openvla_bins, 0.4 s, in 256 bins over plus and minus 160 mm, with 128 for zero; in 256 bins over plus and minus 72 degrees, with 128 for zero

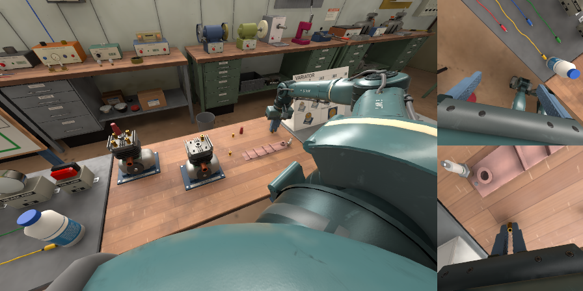R 277 -84 752, -1 70 71, -100 5 -6, 10. L -532 208 128, 1 71 70, 61 -56 56, 110. Base. Head -40 45. Camera 497, 0 -71 -71

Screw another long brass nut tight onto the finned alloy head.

117 126 114 128 114 114 17 128 128 128 128 128 128 255 128 128 128 128 128
